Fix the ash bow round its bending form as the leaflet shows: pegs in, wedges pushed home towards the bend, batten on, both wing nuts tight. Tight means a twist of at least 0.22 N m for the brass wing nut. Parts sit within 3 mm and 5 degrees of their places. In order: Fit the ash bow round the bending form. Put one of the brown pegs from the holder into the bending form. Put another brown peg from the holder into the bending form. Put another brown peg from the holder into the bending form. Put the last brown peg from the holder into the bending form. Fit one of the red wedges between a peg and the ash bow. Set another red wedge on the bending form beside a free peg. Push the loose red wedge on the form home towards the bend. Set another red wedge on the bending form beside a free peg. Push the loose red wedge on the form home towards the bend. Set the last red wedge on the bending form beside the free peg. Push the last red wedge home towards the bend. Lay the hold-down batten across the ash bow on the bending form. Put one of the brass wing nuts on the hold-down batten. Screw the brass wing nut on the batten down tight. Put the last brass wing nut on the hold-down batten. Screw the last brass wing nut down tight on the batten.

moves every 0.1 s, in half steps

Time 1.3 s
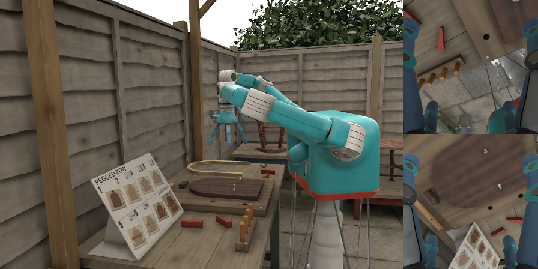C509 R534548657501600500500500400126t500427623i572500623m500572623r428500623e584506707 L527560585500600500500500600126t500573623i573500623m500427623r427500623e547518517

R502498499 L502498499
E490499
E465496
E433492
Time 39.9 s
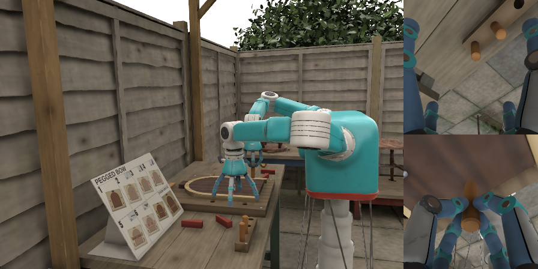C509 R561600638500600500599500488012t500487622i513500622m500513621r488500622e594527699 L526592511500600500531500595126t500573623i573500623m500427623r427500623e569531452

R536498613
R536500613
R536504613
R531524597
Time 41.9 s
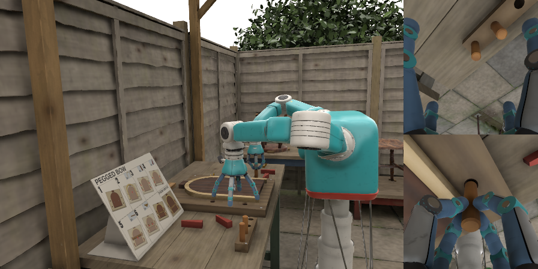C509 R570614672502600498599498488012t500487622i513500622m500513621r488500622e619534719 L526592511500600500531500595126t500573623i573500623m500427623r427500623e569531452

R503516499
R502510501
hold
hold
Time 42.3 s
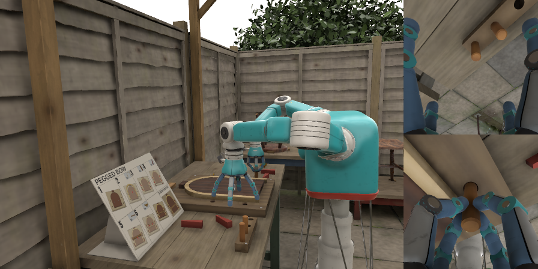C509 R571617672502600498599498488012t500487622i513500622m500513621r488500622e618535719 L526592511500600500531500595126t500573623i573500623m500427623r427500623e569531452

hold
R501512498
R501526498
R502528501
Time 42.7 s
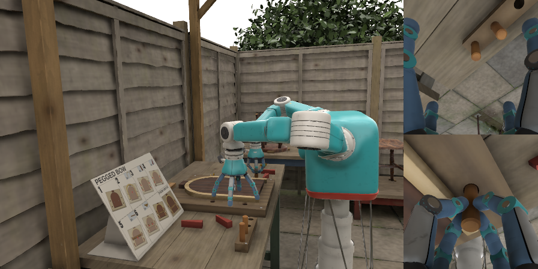C509 R571620672502600498599498488012t500487622i513500622m500513621r488500622e617537719 L526592511500600500531500595126t500573623i573500623m500427623r427500623e569531452

R502518501
hold
R502502501
hold
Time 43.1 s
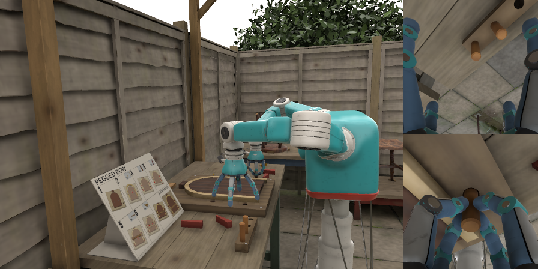C509 R571622672502600498599498488012t500488621i513500622m500513621r488500622e617538719 L526592511500600500531500595126t500573623i573500623m500427623r427500623e569531452

hold
Rt500515491i476500485m500478486r524500485 L524530523500530500500t500492500i491500500m500509500r509500500
R502502501500498500500t500500501i499500500m500499500r501500500 L544564544500560500500t500488500i488500500m500512500r512500500
R502502501500500500500t500499500i501500500m500501500r499500500 L548580550500570500500t500489500i489500500m500511500r511500500
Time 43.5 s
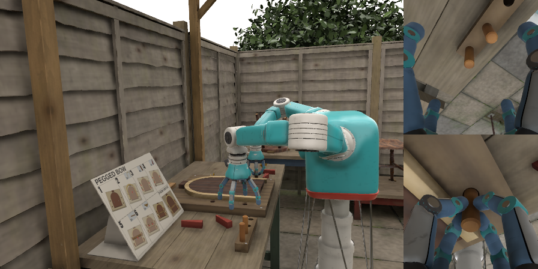C509 R571622672502600498599498489013t500487622i514500622m500513622r487500622e617538719 L531599515500600500550500586117t500566624i565500624m500435624r435500624e566533453

R502498501t500498500i502500500m500502500r498500500 L538574543500564500500t500491499i490500499m500510499r510500499
R502478501t500497499i503500499m500503499r497500499 L523546525502540501500t500494500i489500500m500511500r511500500
R503450503t500492500i509500500m500508500r491500500 Lt500495500i489500500m500511500r511500500
R517432525t500488500i512500500m500512501r488500500 Lt500495500i488500500m500512500r512500500
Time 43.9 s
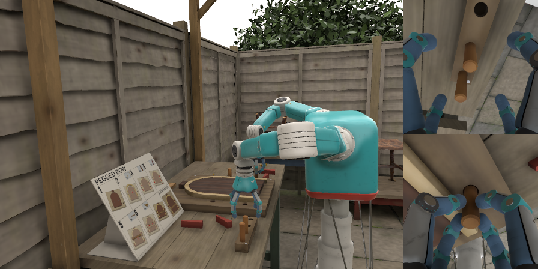C509 R571617672502600498599498488022t500482622i518500622m500517621r483500622e618536719 L536610521500600500574500567095t500556623i553500623m500447623r447500623e562538455

R530428548t500491501i510500501m500510502r490500501 Lt500494500i488500500m500512500r512500500
R542432569502500501500t500495501e592464521 Lt500492500i488500500m500512500r512500500
R547438579t500498501e600472517 Lt500491500i488500500m500512500r512500500
R548442584501500503500e604476510 Lt500491500i488500500m500512500r512500500
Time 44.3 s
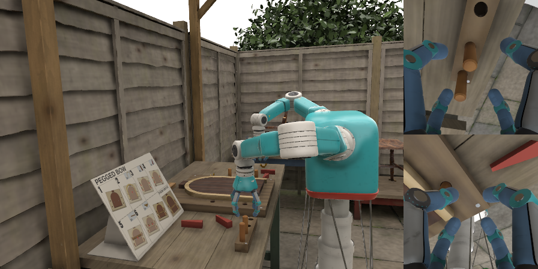C509 R578603685501600499599499488040t500473623i527500623m500527623r473500623e637529723 L536609521500600500574500568073t500548623i539500623m500461623r461500623e562538455

R548446584501500503500e600486504 Lt500492500i489500500m500511500r511500500
R546452577502500501500 Lt500488500i495500500m500505500r505500500
R540460564 Lt500488500i495500500m500505500r505500500
R523474537502500501500 Li499500500m500501500r501500500
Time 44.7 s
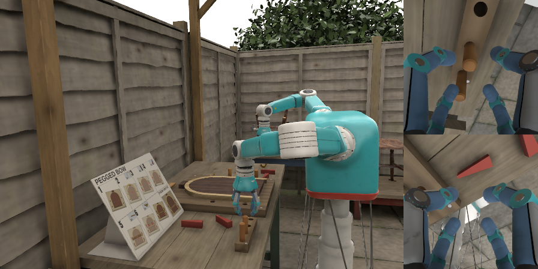C509 R588593702500600499599500488041t500473623i527500623m500527623r473500623e656527723 L536609521500600500574500568051t500535623i530500623m500470623r470500623e562538455

R508490513 Lt500492497i485500495m500515495r515500495
Lt500497500i499500500m500501500r501500500
Lt500491498i487500496m500513496r513500496
Lt500482493i479500489m500521489r521500489
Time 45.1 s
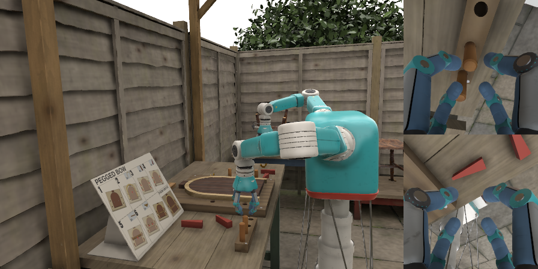C509 R589592703500600500599500488041t500473623i527500623m500527623r473500623e657527723 L536609521500600500574500568036t500527622i523500622m500477622r477500622e562538455

Lt500501501i505500501m500495501r495500501
Li512500504m500488504r488500504
hold
R502498501
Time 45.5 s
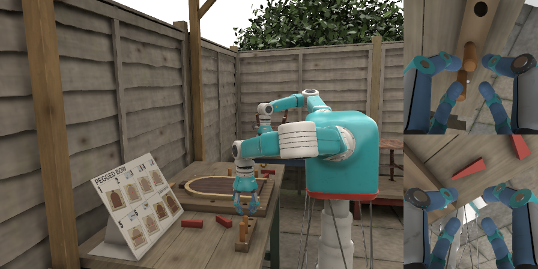C509 R589592703500600500599500488041t500473623i527500623m500527623r473500623e657527723 L536609521500600500574500568037t500527623i524500622m500476622r476500622e562538455

hold
hold
hold
L500508500
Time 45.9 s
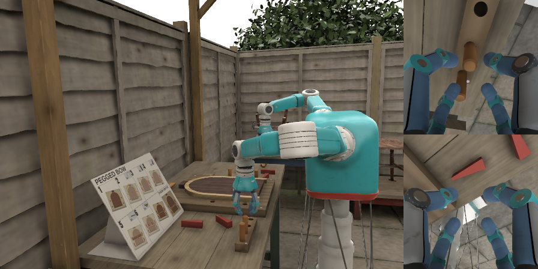C509 R589592703500600500599500488041t500473623i527500623m500527623r473500623e657527723 L536609521500600500574500568041t500528623i527500623m500473623r473500623e562538455

L498518499
L498526499
L501526498
L503528499
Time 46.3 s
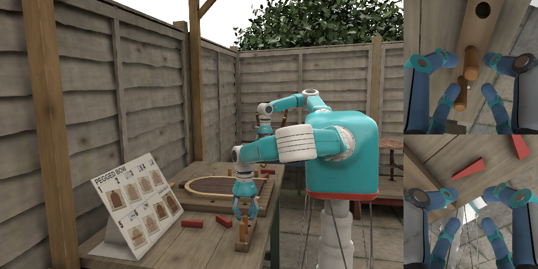C509 R589592703500600500599500488041t500473623i527500623m500527623r473500623e657527723 L535615521500600500574500568041t500528623i527500623m500473623r473500623e560540455

L502526501
L502518501
L501508498
L501502498
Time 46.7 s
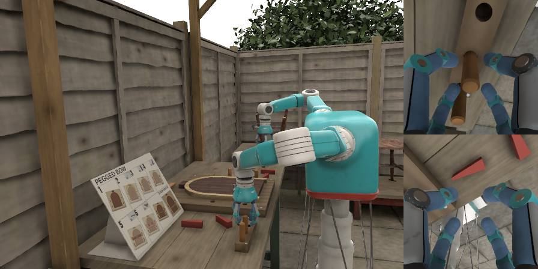C509 R589592703500600500599500488041t500473623i527500623m500527623r473500623e657527723 L535619521500600500574500568041t500528623i527500623m500473623r473500623e559542456

hold
hold
Lt500495500i496500500m500504500r504500500
L500498500498498499500t500488500i488500500m500512500r511500500
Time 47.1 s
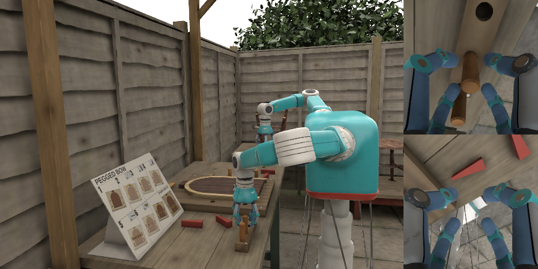C509 R589592703500600500599500488041t500473623i527500623m500527623r473500623e657527723 L535619521500600500574500568040t500527623i527500623m500473623r473500623e559542456

Lt500488500r512500500
L502498501500502500500t500491500i491500500m500509500
Lt500490496i487500494m500513494r513500494
L503496499500500500500t500497500i497500500m500503500r503500500
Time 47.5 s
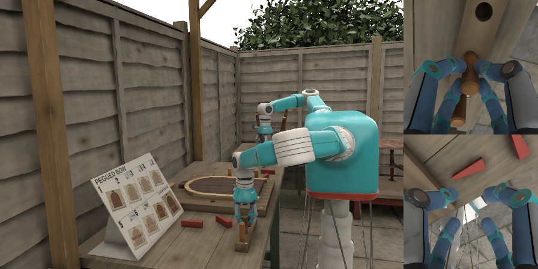C509 R589592703500600500599500488041t500473623i527500623m500527623r473500623e657527723 L535619521500600500574500567016t500514623i515500623m500485623r485500622e559542456

Lt500491495i488500494m500512494r511500494
L500492500t500481488i474500482m500527482r526500483
L500470500t500472478i462500467m500538466r537500467
L500446506t500474481i465500471m500536470r534500471
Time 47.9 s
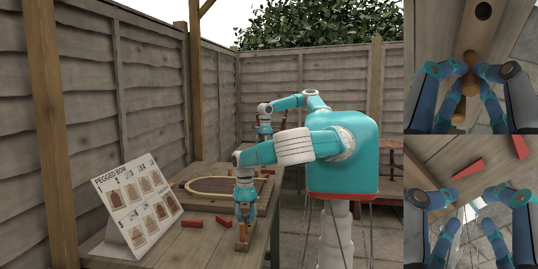C509 R589592703500600500599500488041t500473623i527500623m500527623r473500623e657527723 L535617521500600500574500568012t500512622i513500622m500487622r487500621e560541456

L504442533t500479486i471500479m500529478r528500479e483480518
L509450566t500482489i475500483m500526482r525500483
L510466594
L511478609
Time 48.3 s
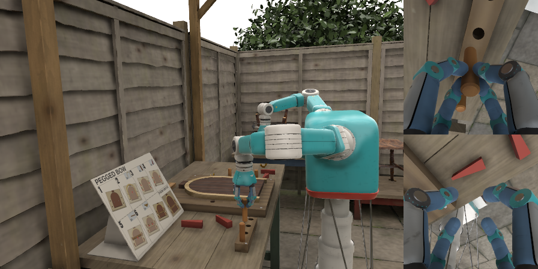C509 R589592703500600500599500488041t500473623i527500623m500527623r473500623e657526723 L537607533500600500574500568012t500512622i513500622m500487622r487500621e552540463

L512486614
L512488614e430512607
L513490616
L514490615
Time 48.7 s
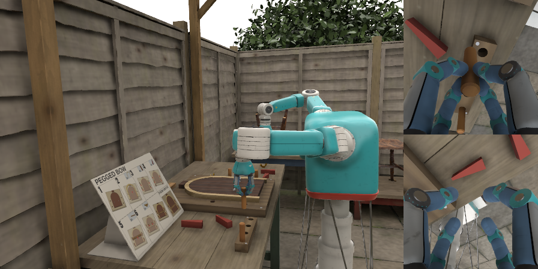C509 R589592703500600500599500488041t500473623i527500623m500527623r473500623e658527723 L539605558500600499574501568012t500512622i513500622m500487622r487500621e536543486

L514492615
L513498612
L510510601t500482489i475500484m500526483r524500484
L508518581
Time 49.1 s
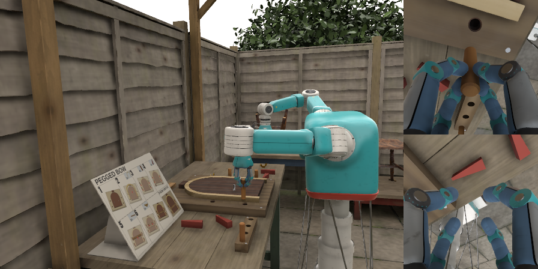C509 R589592704500600500599500488041t500473623i527500623m500527623r473500623e658527723 L542605581500600499574500568012t500513622i513500622m500487622r487500621e530546510

L505514546
hold
hold
hold
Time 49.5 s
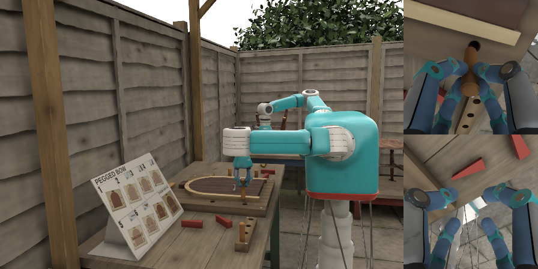C509 R589592703500600500599500488041t500473623i527500623m500527623r473500623e658527723 L542607587500600500573500568012t500513622i513500622m500486622r487500622e529548516

L508510501
L515520501496500501500
L511522499
L504518499
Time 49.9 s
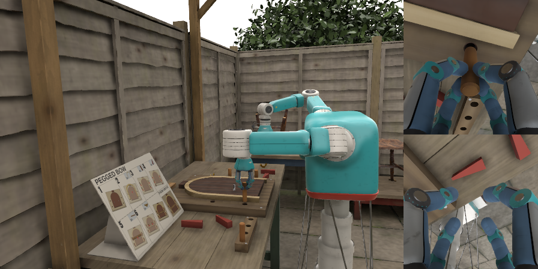C509 R589592704500600500599500488041t500473623i527500623m500527623r473500623e657527723 L544610587500600498573502568012t500513622i513500622m500486622r487500622e529550518

L503518499
L500516500
L500508500
hold
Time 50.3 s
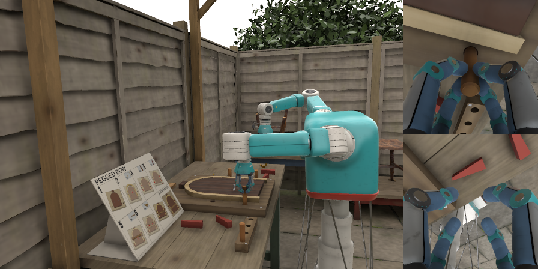C509 R589592704500600500599500488041t500473623i527500623m500527623r473500623e657527723 L544614587500600498573502568012t500513622i513500622m500486622r487500621e529552518

Lt500483489i476500484m500525483r523500485
hold
L503500499
L503512499
L503526499
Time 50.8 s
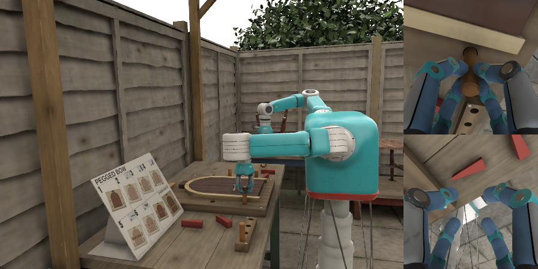C509 R589592704500600500599500488041t500473623i527500623m500527623r473500623e657527723 L544615587500600498573502568012t500513622i513500622m500486622r487500622e529553518

L500526500
L500518500
hold
L503500499
